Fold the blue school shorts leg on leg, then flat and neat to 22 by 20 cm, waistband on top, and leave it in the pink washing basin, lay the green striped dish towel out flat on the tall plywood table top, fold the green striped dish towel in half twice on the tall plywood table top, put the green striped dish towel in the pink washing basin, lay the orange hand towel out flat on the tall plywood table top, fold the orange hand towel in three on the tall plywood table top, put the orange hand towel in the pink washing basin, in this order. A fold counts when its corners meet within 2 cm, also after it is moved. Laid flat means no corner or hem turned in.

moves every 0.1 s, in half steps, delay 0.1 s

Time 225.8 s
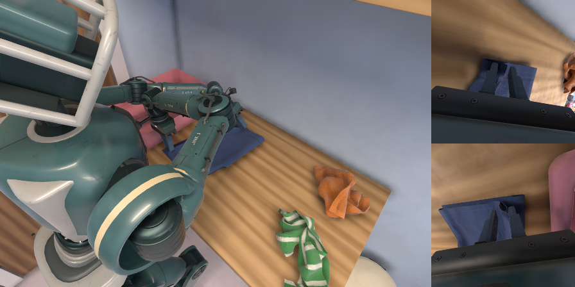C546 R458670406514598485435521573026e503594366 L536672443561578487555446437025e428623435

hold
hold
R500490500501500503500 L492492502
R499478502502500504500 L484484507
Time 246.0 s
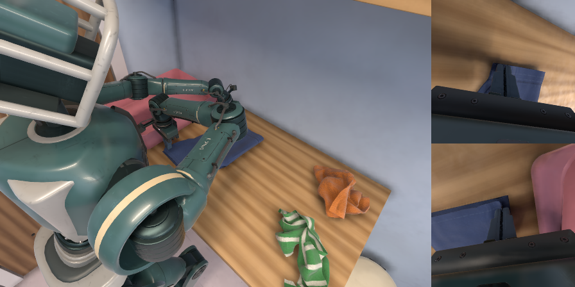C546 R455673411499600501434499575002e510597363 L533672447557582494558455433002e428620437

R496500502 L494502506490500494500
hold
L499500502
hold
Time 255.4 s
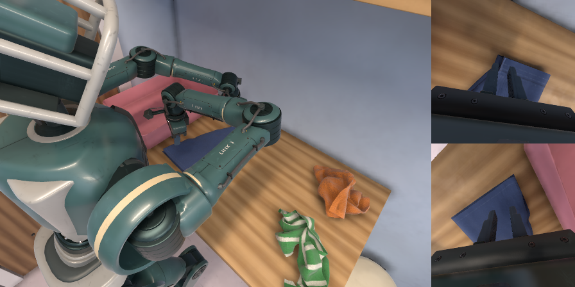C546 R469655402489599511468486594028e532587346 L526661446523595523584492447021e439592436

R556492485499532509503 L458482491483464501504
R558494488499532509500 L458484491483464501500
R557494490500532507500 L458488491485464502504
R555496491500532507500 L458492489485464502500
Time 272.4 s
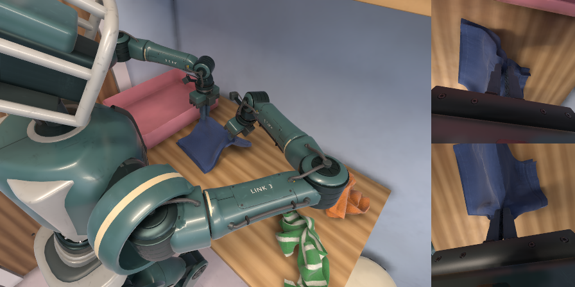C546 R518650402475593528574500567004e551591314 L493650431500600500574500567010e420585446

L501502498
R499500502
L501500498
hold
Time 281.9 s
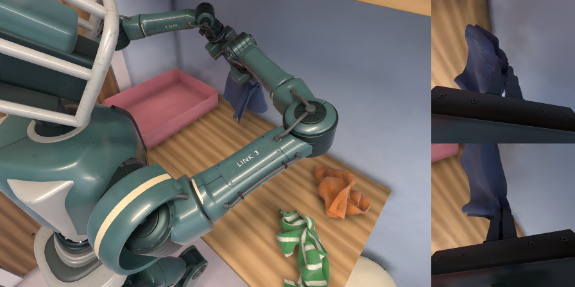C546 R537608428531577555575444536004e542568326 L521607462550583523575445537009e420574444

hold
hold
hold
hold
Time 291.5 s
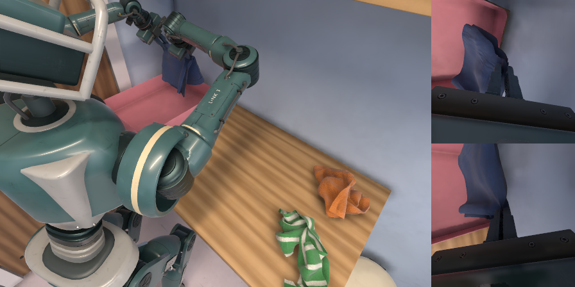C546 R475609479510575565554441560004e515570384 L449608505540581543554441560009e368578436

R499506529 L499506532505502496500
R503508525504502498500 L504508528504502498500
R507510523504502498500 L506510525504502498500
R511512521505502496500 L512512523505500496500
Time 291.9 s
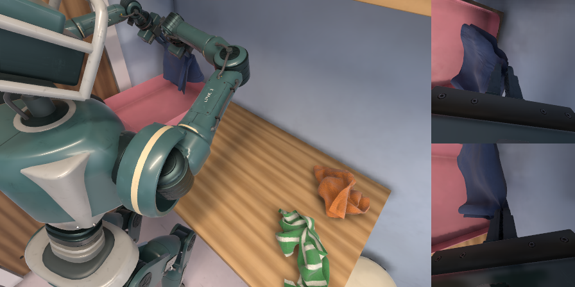C546 R476611485513573567553438558004e511572387 L449610512543579544553438558009e372580436

R513514522505500496500 L515514521505500496500
R517518522505500496500 L517518522505500496500
R519522523505500496500 L517522522505500496500
R519526523505500496500 L519526523505500496500
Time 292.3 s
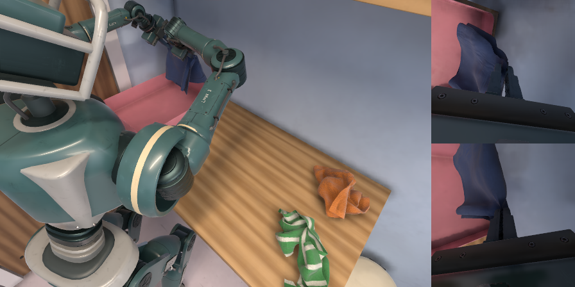C546 R479614490515571569552435555004e510575388 L452614516546576547551435556009e376583437

R517528522505500496500 L519528523505500496500
R515530521505500496500 L518530520505500496500
R515532518505500496500 L515532518505500496500
R514532515506500494500 L511532516506500494500
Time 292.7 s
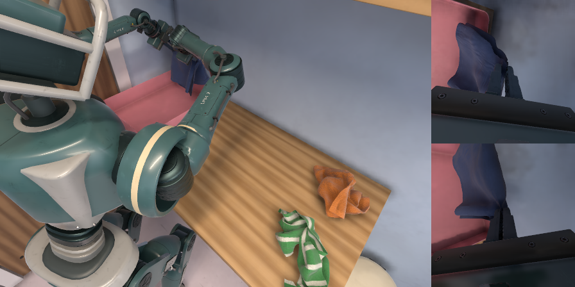C546 R482620495517568571550432553004e509579390 L456620521548573549550432554009e382587437

R510534511 L510532511
R506532506502500497500 L506534506504500498500
R502534501 L502534501
R497534498 L495534497
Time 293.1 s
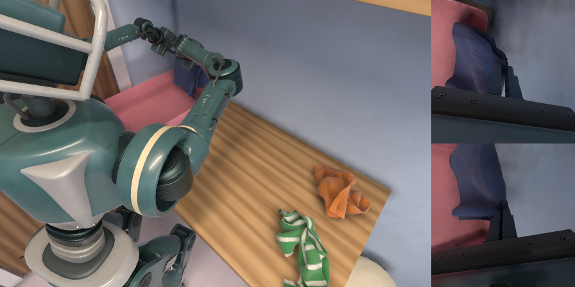C546 R484628497519566573548429552004e508583390 L458627523550570551548429552009e383592437

R491534492499500502500 L491534492497500501500
R488528488498500503500 L488528488496500502500
R488520486497500505500 L486520485495500504500
R485514482495500504500 L482516483495500504500
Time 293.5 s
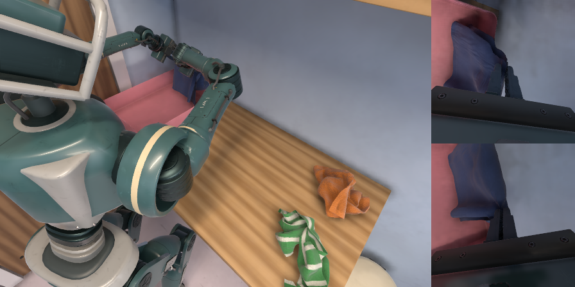C546 R482634495518567572549430553004e509585390 L456634521549572550549430553009e379594437

R482512480495500504500 L482514480495500504500
R480510479495500504500 L479510480495500504500
R482508480495500504500 L482506480495500504500
R482504483 L482504483495500504500
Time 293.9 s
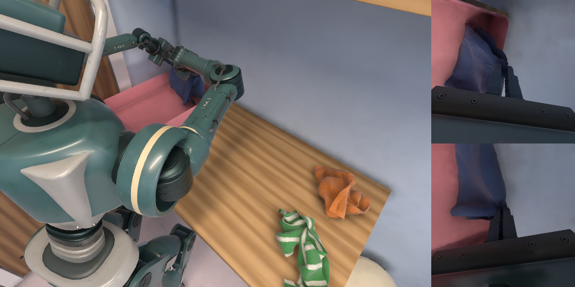C546 R479637491516570570551434555004e510585390 L452636517546575547551434555009e373594437

R484502484496500502500 L484504484
R488502488 L487502487499500502500
R492500490 L489500491
R494500494 L496498495497500501500
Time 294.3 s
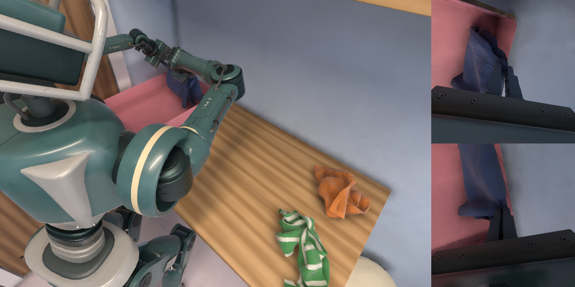C546 R476637488515572568552436556004e510585390 L449637514545576546552435556009e369593437

hold
hold
L500500500
hold
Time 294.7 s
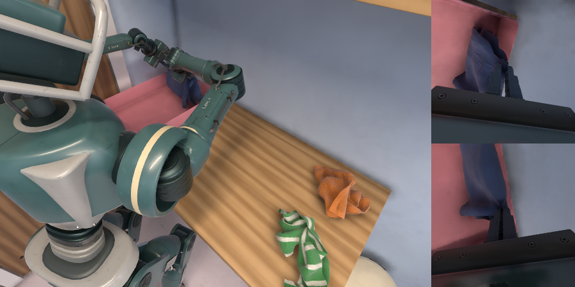C546 R475637487515572568552436556004e511585390 L449637514545577545552436557009e369593437

hold
hold
hold
hold
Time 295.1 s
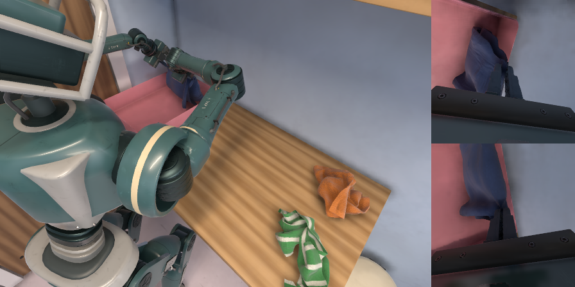C546 R475637487514572568552436556004e510585390 L449637514545577545552436557009e369593437

hold
hold
hold
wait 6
R496500495499500502500 L496502495
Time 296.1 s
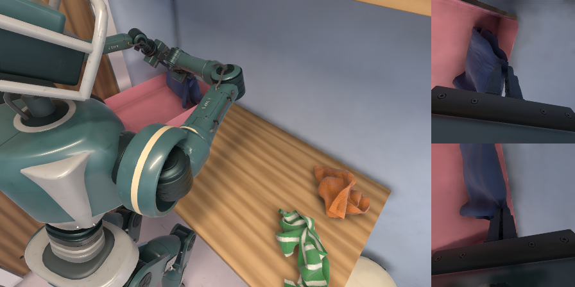C546 R475637487514572568552436556004e510585390 L449637514545577545552436557009e369593437

R492504490498500503500 L490504489499500502500
R486506485498500503500 L484506484498500503500
R482510480495502504500 L480508479495500504500
R479512476495502504500 L477512477494500506500
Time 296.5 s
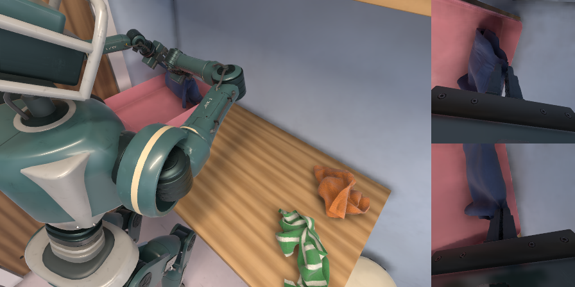C546 R472639485513573567554438557004e511585390 L446638511543579544553438558009e365593437

R477516477494500506500 L477516477494498506500
R478516478494500506500e500500500 L478516478495498504500
R478518478494500506500e500500500 L478518478495500504500
R478518478495500504500e500502500 L478520478495500504500
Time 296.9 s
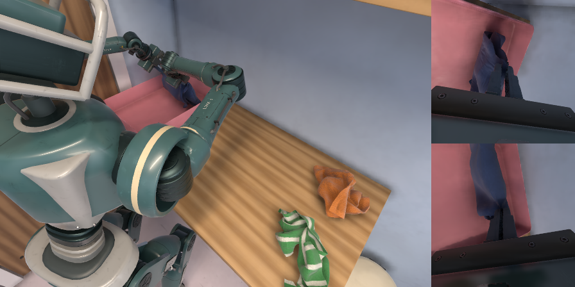C546 R467642480510576564556443560004e511585389 L441642506540582542555442560009e359593437

R480520479495500504500e500504500 L478520478495500504500
R482522480495500504500 L480522479495500504500
R482522480 L481522481495500504500
R482524480496500502500 L481524481497500505500
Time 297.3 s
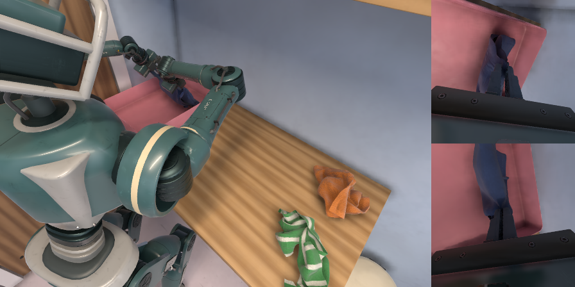C546 R463647475508578562558446561004e511587390 L437646502538584539557446562009e355594436

R482524483495500504500 L482524483497500505500
R487520487 L487520487496500502500
R491512492 L491514492
R496506495
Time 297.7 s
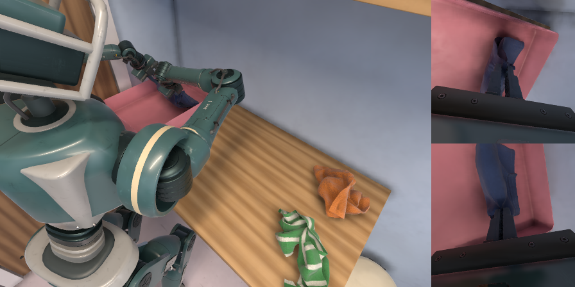C546 R460651473506580560559448562004e511589390 L434650499536586537558448563009e353595435

hold
hold
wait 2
R500500500499500502500 L501500498
R499504497 L498504496499500502500
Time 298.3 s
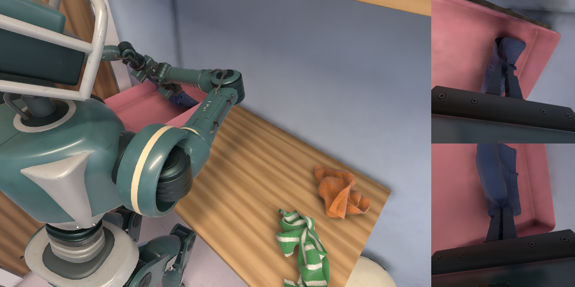C546 R460651472506580560559449562004e511589390 L434651499536586537558448563009e352595435

R496508495 L496506495
R494508494 L494508494e496492500
R494508494 L494510494e496492500
R494508494499500502500 L494508494499500502500e497500498
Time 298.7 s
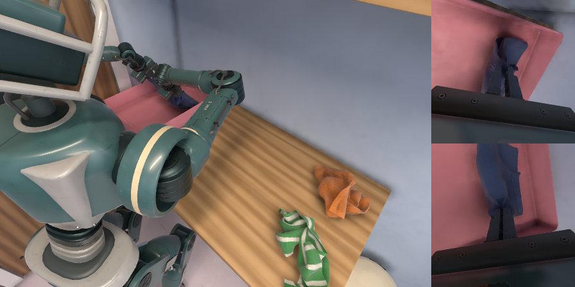C546 R459653471506580560559449563004e511590390 L433652498535586537558449563009e352594435

R494508494 L494508494
R494510494 L492510493
R495514492 L494514494497500501500
R496508495 L496508495
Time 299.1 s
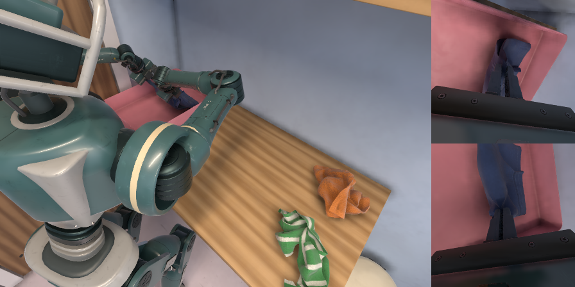C546 R458655470505580559560450563004e510590390 L432654496535586536559450563009e351595435

R496508495497500501500 L496508495
R494508494 L494510494499500502500
R496508495 L494510494
R496510495 L494508494
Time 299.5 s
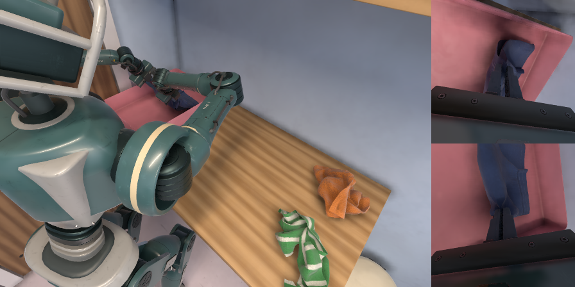C546 R457656469505581558560451563004e510591390 L431656495534587535559451564009e350595434

R496510495499498502500 L494508494
R494510494 L496510495499500502500
R496510495 L496510495
R494510494 L496510495
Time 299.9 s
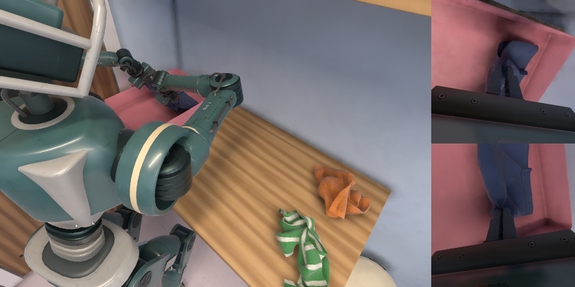C546 R456659468504581558560452564004e510592390 L430658494533588535560452564009e349596434

R494510494 L494510494
R496510495499500502500 L496510495
R498510496 L496510495499500502500
R498510496 L496510495
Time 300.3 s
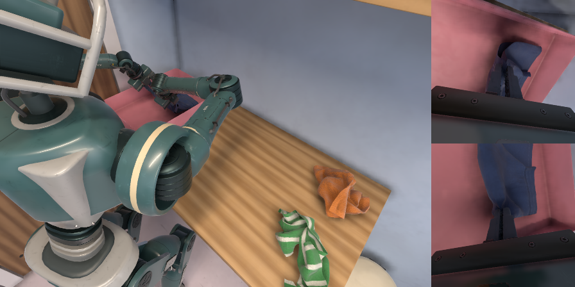C546 R455661467503582558560452564004e510594390 L429660493533588535560452564009e348597434

R496510495 L496510495
R494510494 L496510495
R496510495 L496510495
R496512495 L496510495
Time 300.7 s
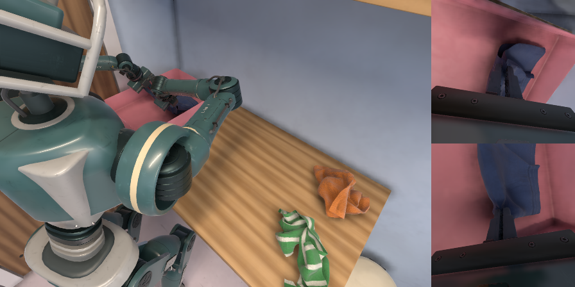C546 R454663466503582558560452564004e509595391 L428662492533588535560452564009e348598433

R498512496 L495510497497500501500
R495510497499500502500 L495510497
R495510497 L495510497
R498510496 L496510495
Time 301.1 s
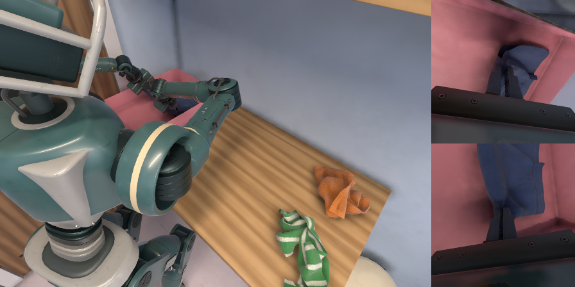C546 R453665465503582557560453564004e509596391 L427665491532588533560453565009e347598433

R498510496 L496510495
R498510496 L496512495
R495512497 L495512497
R495512497 L497510498
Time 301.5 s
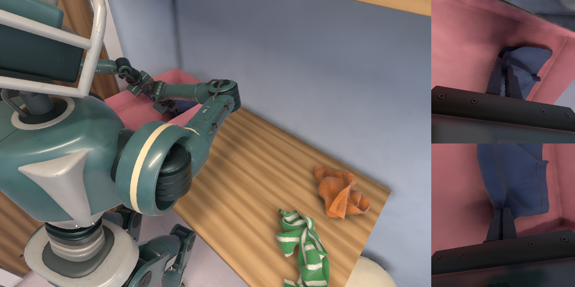C546 R453667464503582557560453564004e508598391 L426667490532588533560453565009e346600433

R498510496497500501500 L497510498
R499506497 L498508496
R498504499500500500500
L500500500
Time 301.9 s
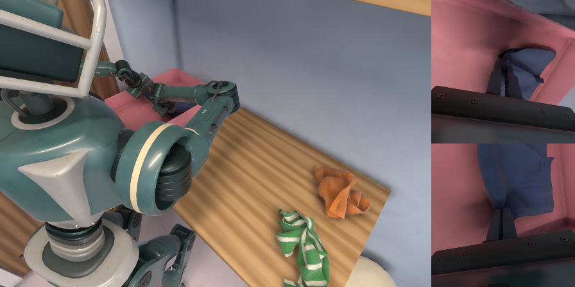C546 R452669464502583556561454565004e508598391 L425669490532588534560453565009e346600433

hold
hold
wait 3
R499500502
hold
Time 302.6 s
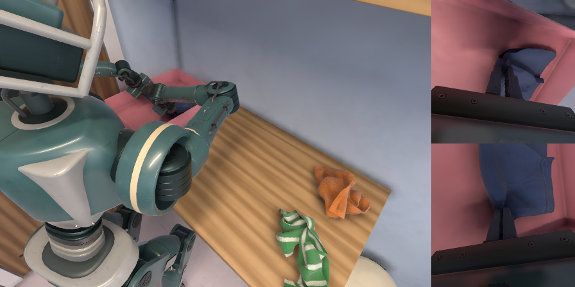C546 R452669464503582557560454565004e508599391 L425669490532588534560453565009e346600433

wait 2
R501504498 L498504499
R499508497500500500504 L497508498500500500504
R499508497
R499504497501502498506 L497504498500500500510
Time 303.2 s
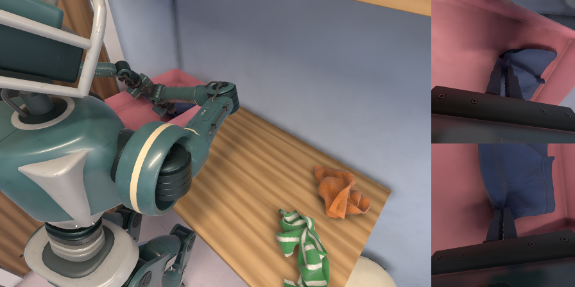C546 R452670464502582557560454565006e508599391 L425670490532588534560453565009e346601433

R499500497 L498500496
R498500496500500500506
L499498497500500500497
R498500499500500500506 L498500499500500500504
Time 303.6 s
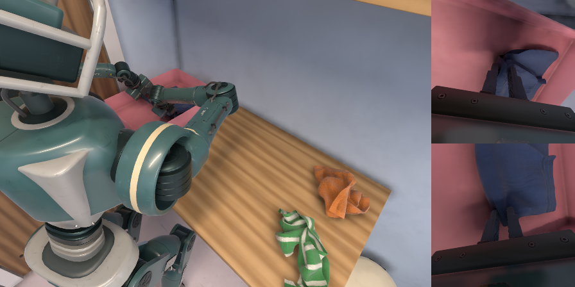C546 R452670463503582557561453564018e508599391 L425670489532588534560453565019e345600432

R497498498 L497500498
R496498495500500500504 L497500498498500499511
R498498496 L498498496497500501500
R498496496497500501500 L496496495499500502512
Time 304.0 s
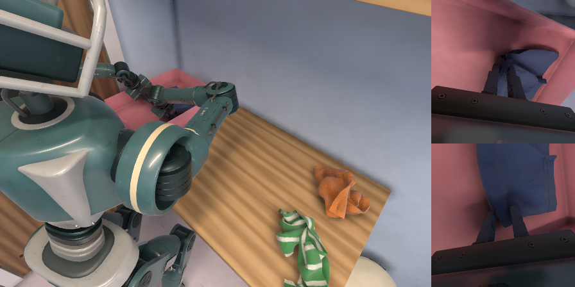C546 R451670462503582557561453564027e507599391 L424670489533589533560454565016e345600432

R496492495 L496490495499500502500
R494486494498500503500 L493486496498500503507
R496482495498500503500 L496482495
R498478496496500502503 L496480495498500503500
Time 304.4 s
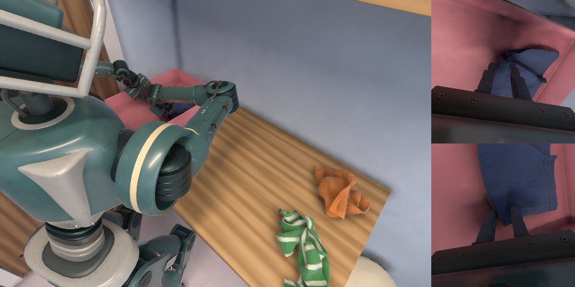C546 R450668461502583556561455565028e508598391 L423667488531590532561456565029e344599432

R497476498496500502500 L498476496496500502500
R498474499495500504500 L501472498495500504500
R503470499494500506500 L504468500494500506500
R507462500493500508500 L506462501493500508500
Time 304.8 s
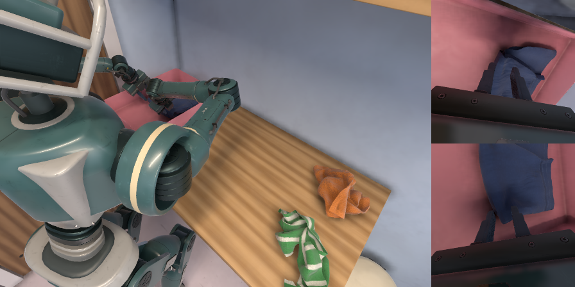C546 R450663461500585553562459566031e509595390 L423662487529591530562459567029e344596432

R510456499493500508500 L508456502491500507500
R510450499491500507500 L511448502491500507500
R513444501491500507500 L513446501492500509500
R513444501493500508500 L515446502493500508500
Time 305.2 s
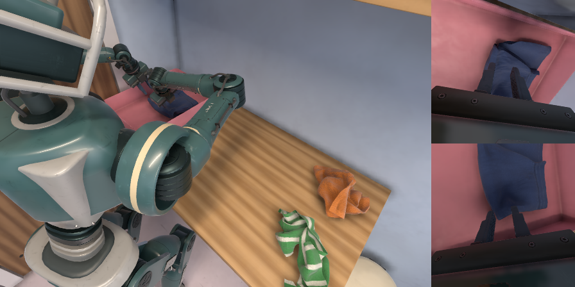C546 R452653461495587548564466568031e513590389 L425652487524594524564466569029e349591434

R509464501 L511464502495500504500
hold
R499500502 L500500500
hold
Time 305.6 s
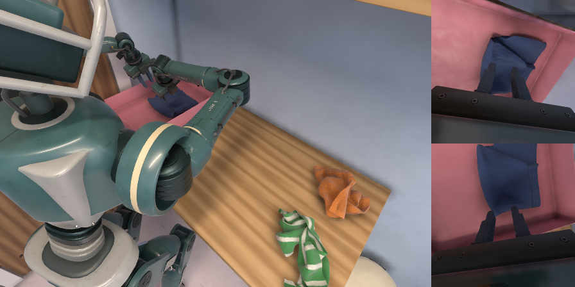C546 R453647461493588546565469569031e514588388 L426646487521595521565470570029e351589435

R500500500 B500500499
B500497494
B499492484
B499486472
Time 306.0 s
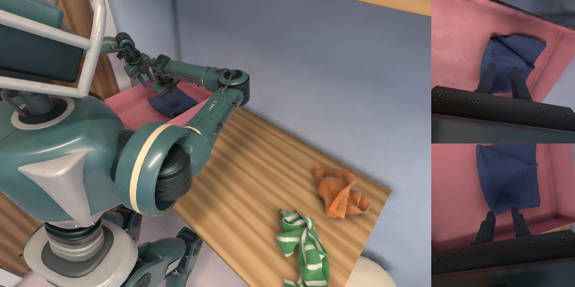C546 R455647461494588546566469568031e517588386 L429646487522595521566470569029e355589436

B498481460
B497476449
B496472440
B496469433
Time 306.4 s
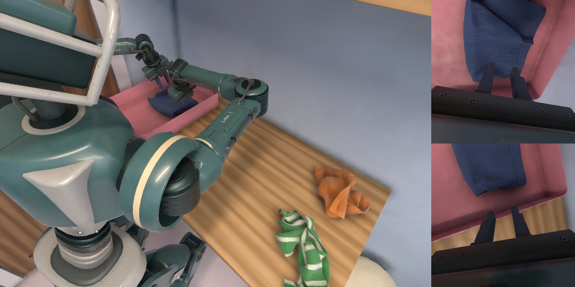C546 R479647451500588547574469559031e532588367 L456646481524595518574470560029e379589439

B495466427
B495464423
B495464421
B495463421
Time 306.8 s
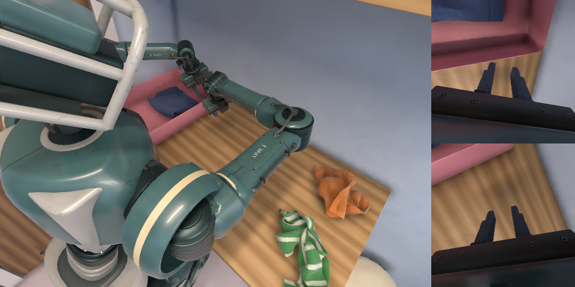C546 R517647428510588546585469542031e551588333 L501646462527595513585470542029e418589438

B494464423
B495465426
B495468431
B496471438
